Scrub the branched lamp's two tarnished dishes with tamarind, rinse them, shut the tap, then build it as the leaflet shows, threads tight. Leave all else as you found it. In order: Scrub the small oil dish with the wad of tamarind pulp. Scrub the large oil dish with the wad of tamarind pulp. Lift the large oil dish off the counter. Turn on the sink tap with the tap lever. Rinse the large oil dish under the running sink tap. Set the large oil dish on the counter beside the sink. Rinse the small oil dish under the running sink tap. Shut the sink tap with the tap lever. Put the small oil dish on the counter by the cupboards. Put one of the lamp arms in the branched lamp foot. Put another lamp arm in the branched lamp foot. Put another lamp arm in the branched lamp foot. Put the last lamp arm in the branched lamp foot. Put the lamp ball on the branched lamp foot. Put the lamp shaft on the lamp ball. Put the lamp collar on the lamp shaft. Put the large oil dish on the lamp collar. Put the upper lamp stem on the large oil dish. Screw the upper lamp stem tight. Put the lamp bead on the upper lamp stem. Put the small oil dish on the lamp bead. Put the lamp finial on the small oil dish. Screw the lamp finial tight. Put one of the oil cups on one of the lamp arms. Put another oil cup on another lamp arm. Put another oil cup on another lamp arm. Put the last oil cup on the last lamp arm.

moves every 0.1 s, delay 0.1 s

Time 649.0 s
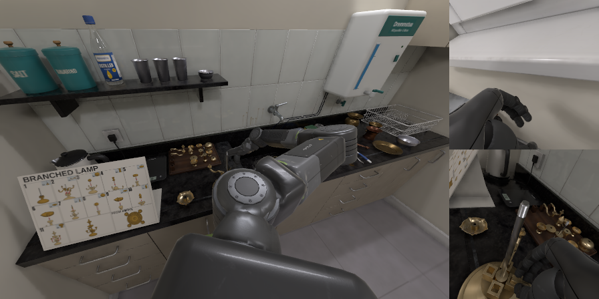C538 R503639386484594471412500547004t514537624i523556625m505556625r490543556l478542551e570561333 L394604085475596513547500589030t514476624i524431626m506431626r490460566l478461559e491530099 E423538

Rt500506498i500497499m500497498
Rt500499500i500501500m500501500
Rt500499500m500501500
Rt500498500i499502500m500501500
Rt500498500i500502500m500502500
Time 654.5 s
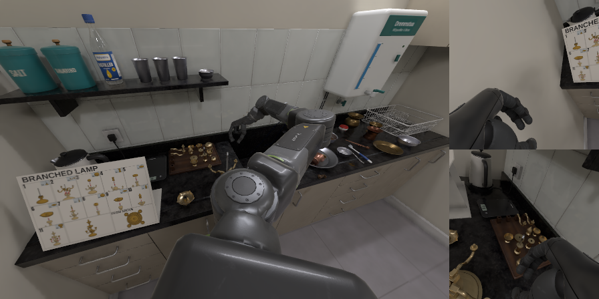C538 R511613412484594471412500547019t515530624i523564625m507564625r490540566l478539559e560556344 L358565226500600500584500446020t515471624i524436625m506436626r490460566l479461559e401565155 E423538

hold
B500500498
B501500492
B502501484
B503502475
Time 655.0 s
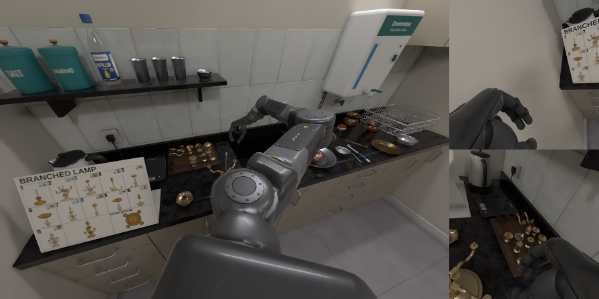C538 R510613412484594471412500547019t515530624i523564625m507564625r490540566l478539559e560556344 L358565226500600500584500446020t515471624i524436625m506436626r490460566l479461559e401565155 E423538

B504502466
B506502457
B507503450
B508503442
B508503435
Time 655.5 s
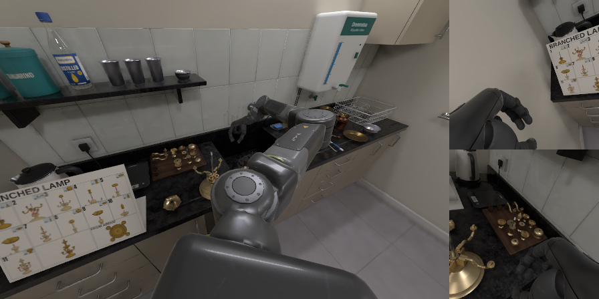C538 R511613412484594471412500547019t515530624i523564625m507564625r490540566l478539559e560556344 L358565226500600500584500446020t515471624i524436625m506436626r490460566l479461559e401565155 E423538

B509503430
B509504425
B510504420
B510504417
B511504414
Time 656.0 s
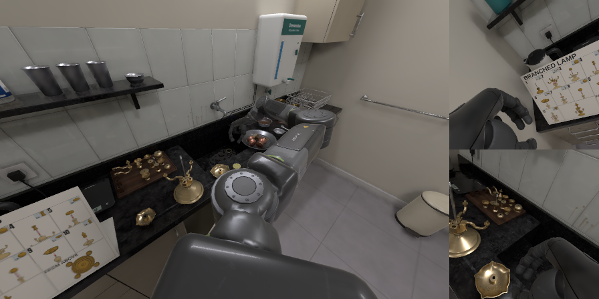C538 R511613412484594471412500547019t515530624i523564625m507564625r490540566l478539559e560556344 L358565226500600500584500446020t515471624i524436625m506436626r490460566l479461559e401565155 E423538

B511505413
B512505412
B512505412
B511504414
B510504416
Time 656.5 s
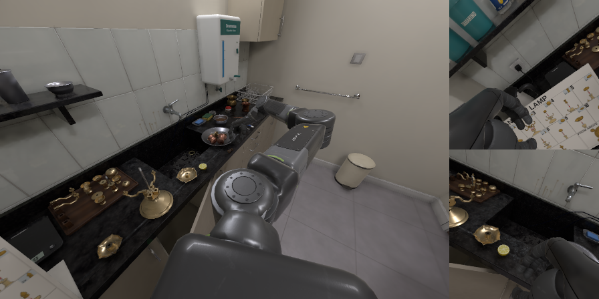C538 R511613412484594471412500547019t515530624i523564625m507564625r490540566l478539559e560556344 L358565226500600500584499446020t515471624i524436625m506436626r490460566l479461559e402565155 E423538

B510504418
B510504422
B510503428
B509503434
B508503440
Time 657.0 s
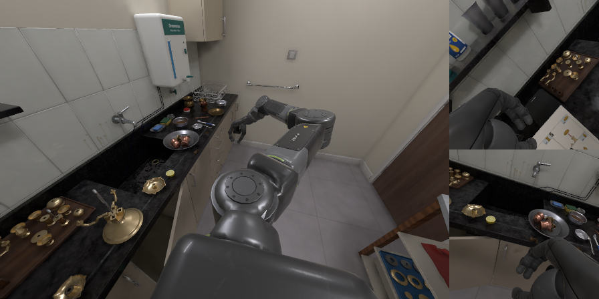C538 R511613412484594471412500547019t515530624i523564625m507564625r490540566l478539559e560556344 L358565226500600500584499446020t515471624i524436625m506436626r490460566l479461559e401565155 E423538

B506503446
B505503455
B505502462
B504502471
B503501480
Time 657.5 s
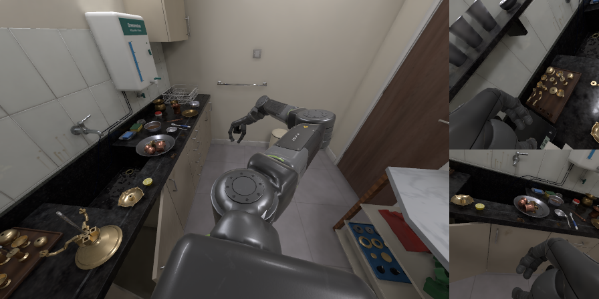C538 R511613412484594471412500547019t515530624i523564625m507564625r490540566l478539559e560556344 L358565226500600500584500446020t515471624i524436625m506436626r490460566l479461559e401565155 E423538

B501501490
B500500495
B500501492
B500502484
B500504475
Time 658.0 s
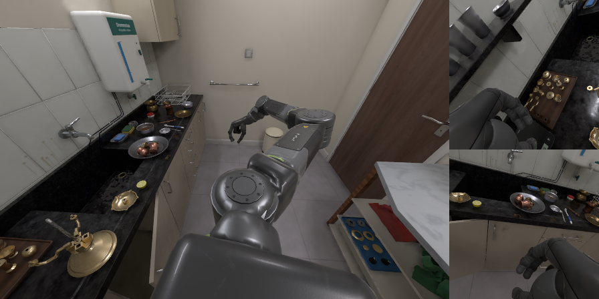C538 R510613412484594471412500547019t515530624i523564625m507564625r490540566l478539559e560556344 L358565226500600500584500446020t515471624i524436625m506436626r490460566l479461559e401565154 E423538

B500505466
B500506457
B500507449
B499508442
B499509436
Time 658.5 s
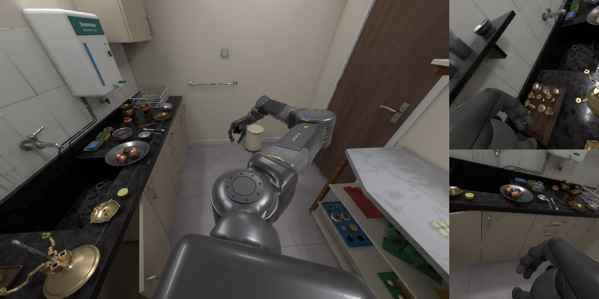C538 R511613412484594471412500547019t515530624i523564625m507564625r490540566l478539559e560556344 L358565226500600500584500446020t515471624i524436625m506436626r490460566l479461559e402565155 E423538

B500510430
B500511425
B500511420
B500512416
B500512414
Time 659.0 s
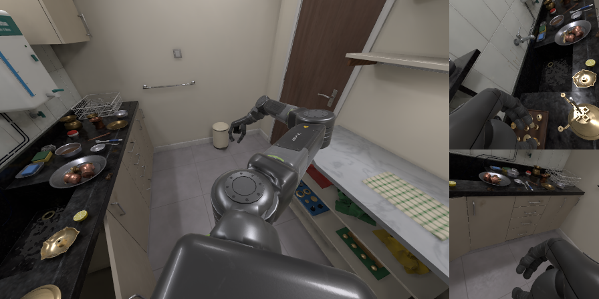C538 R511613412484594471412500547019t515530624i523564625m507564625r490540566l478539559e560556344 L358565226500600500584500446020t515471624i524436625m506436626r490460566l479461559e401565155 E423538

B500513412
B500512412
B500512413
B500512413
B500512416
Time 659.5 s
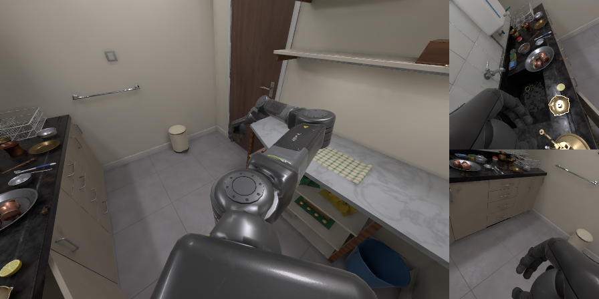C538 R511613412484594471412500547019t515530624i523564625m507564625r490540566l478539559e560556344 L358565226500600500584499446020t515471624i524436625m506436626r490460566l479461559e401565155 E423538

B500512419
B500511424
B500510429
B500509434
B500508441
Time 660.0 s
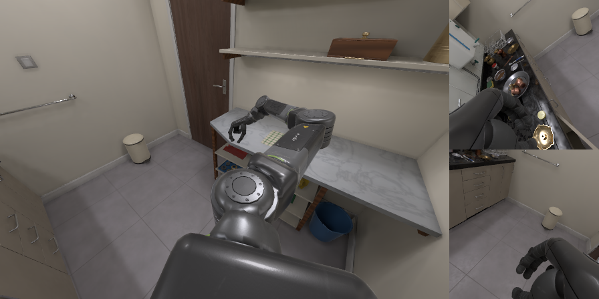C538 R511613412484594471412500547019t515530624i523564625m507564625r490540566l478539559e560556344 L358565226500600500584499446020t515471624i524436625m506436626r490460566l479461559e401565155 E423538

B500508448
B500506456
B500505464
B500504473
B499503482
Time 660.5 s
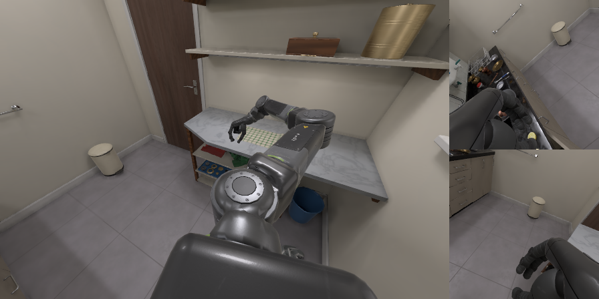C538 R511613412484594471412500547019t515530624i523564625m507564625r490540566l478539559e560556344 L358565226500600500584500446020t515471624i524436625m506436626r490460566l479461559e401565155 E423538

B500501491
hold
hold
hold
hold
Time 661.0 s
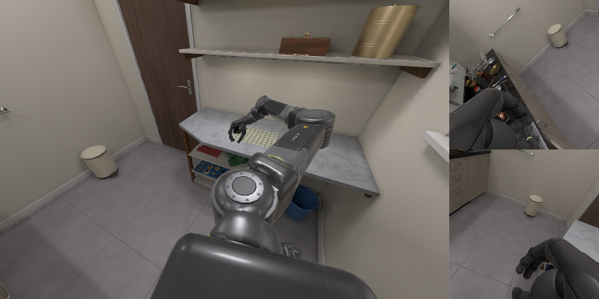C538 R511613412484594471412500547019t515530624i523564625m507564625r490540566l478539559e560556344 L358565226500600499584499446020t515471624i524436625m506436626r490460566l479461559e402565155 E423538

hold
hold
hold
hold
E502500
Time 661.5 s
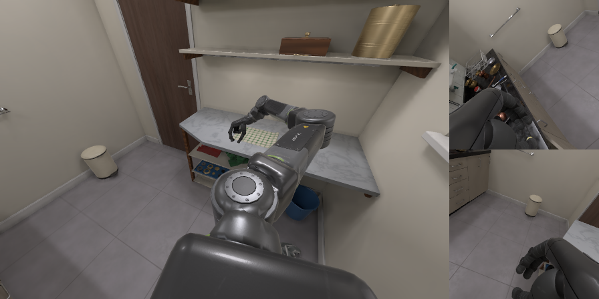C538 R511613412484594471412500547019t515530624i523564625m507564625r490540566l478539559e560556344 L358565226500600500584500446020t515471624i524436625m506436626r490460566l479461559e401565155 E423538

E513500
E534500
E560500
E588500
E614500
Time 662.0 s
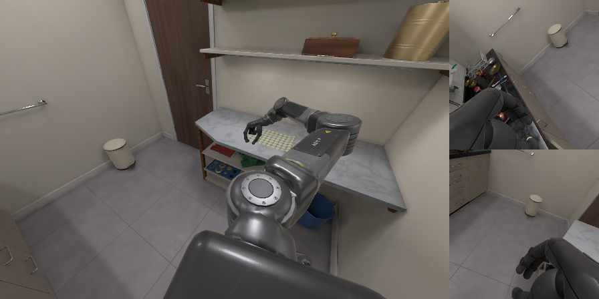C538 R546613406479594474423500563019t515530624i523564625m507564625r490540566l478539559e581556330 L360565253500600500572500431020t515471624i524436625m506436626r490460566l479461559e389565175 E434538

E637500
E656500
E670500
E679500
E685500
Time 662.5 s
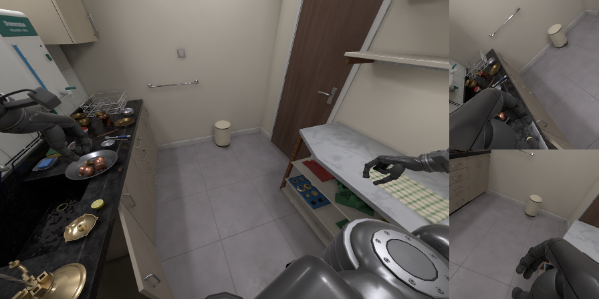C538 R658613319467594497491500600019t515530624i523564625m507564625r490540566l478539559e628556240 L419565343500600500502500400020t515471624i524436625m506436626r490460566l479461559e383565268 E479538

E685500
E680500
E669500
E652500
E632500
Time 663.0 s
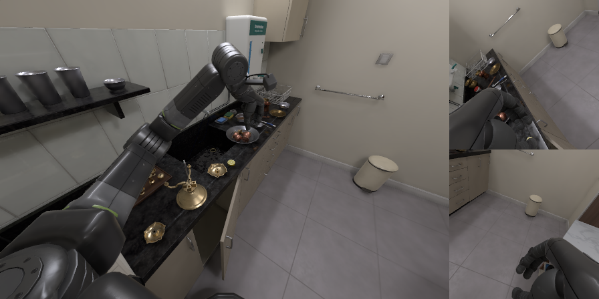C538 R667613156478594524573500568019t515530624i523564625m507564625r490540566l478539559e587556132 L541565361500600500422500438020t515471624i524436625m506436626r490460566l479461559e460565344 E532538

E608500
E581500
E553500
hold
hold
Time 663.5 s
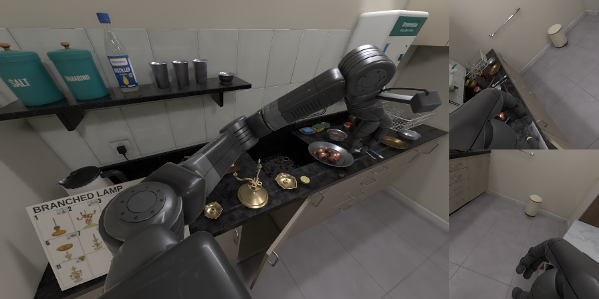C538 R622613093490594531595500532019t515530624i523564625m507564625r490540566l478539559e539556104 L592565331500600500403500476020t515471624i524436625m506436626r490460566l479461559e511565349 E556538

hold
hold
hold
hold
L498501503
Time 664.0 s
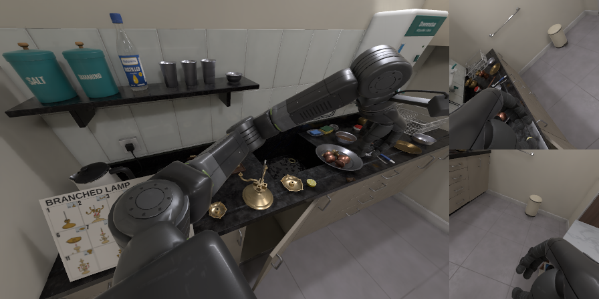C538 R621613091490594532595500530019t515530624i523564625m507564625r490540566l478539559e537556103 L593565330500600500403500477020t515471624i524436625m506436626r490460566l479461559e512565349 E557538

L489506508501496500500
L478512515502492500500
L466518522503488501500
L459521527503486502500
L455524529504485502500
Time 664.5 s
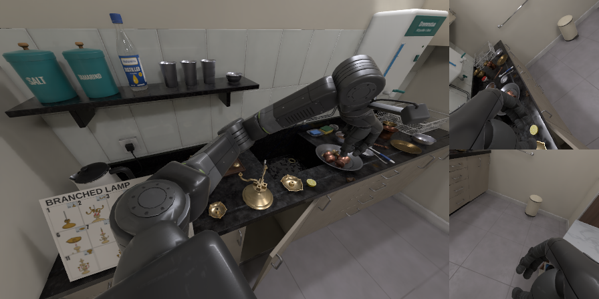C538 R620613091490594532595500530019t515530624i523564625m507564625r490540566l478539559e537556103 L582571337499600504407500464020t515471624i524436625m506436626r490460566l479461559e502569354 E557538

L454525530504484502500
L455525529504484502500
L456525529503484503500
L456525530503485503500
L455525530503485503500
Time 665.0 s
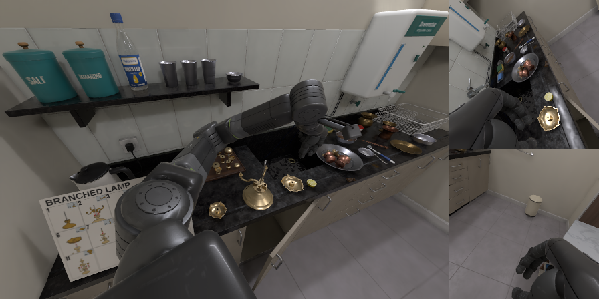C538 R621613091490594532595500530019t515530624i523564625m507564625r490540566l478539559e538556103 L560584351494599509420500440020t515471624i524436625m506436626r490460566l479461559e480575358 E557538

L455525530503485503500
L456524530503484504500e453496500
L456525530503484504500
L456525530503484504500
L456525530502484504500
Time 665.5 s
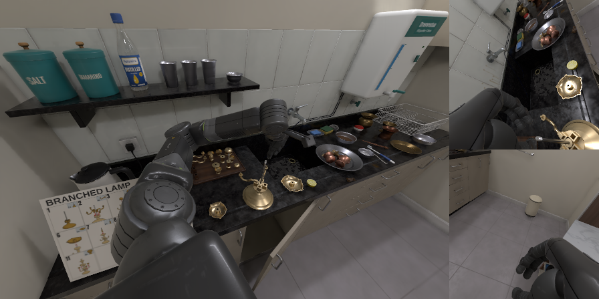C538 R621614091490594532595500530019t515530624i523564625m507564625r490540566l478539559e538557103 L537596365486598511438500422020t515471624i524436625m506436626r490460566l479461559e456573357 E557538

L456525531502484504500
L456525531502484504500
L456525531502484504500
L456525530502484504500
L456525530502485504500
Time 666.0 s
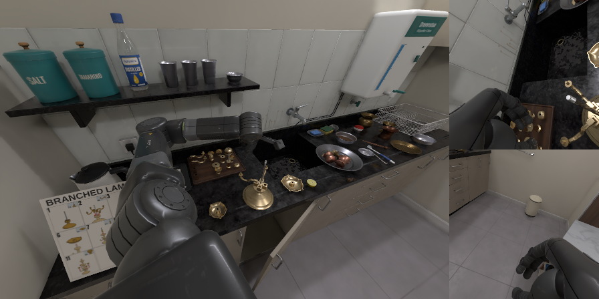C538 R621613091490594532595500530019t515530624i523564625m507564625r490540566l478539559e538557103 L515608378477597509461500408020t515471624i524436625m506436626r490460566l479461559e438566353 E557538

L455525530502485504500
L456524531501484504500
L456525531501484505500
L456525531501484505500
L455526530501485505500
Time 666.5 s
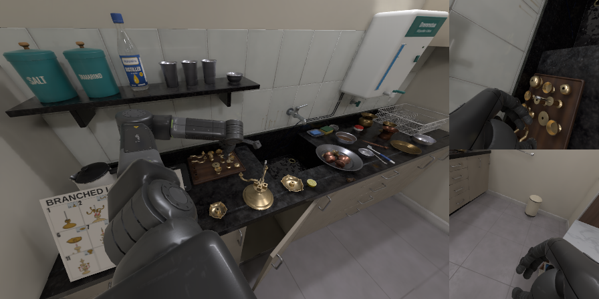C538 R621613091490594532595500530019t515530624i523564625m507564625r490540566l478539559e538557103 L493620392468595504487500401020t515471624i524436625m506436626r490460566l479461559e430558349 E557538

L456525530501484504500
L457525530500484504500
L456525531500484505500
L455525531500485505500
L455525531500485505500
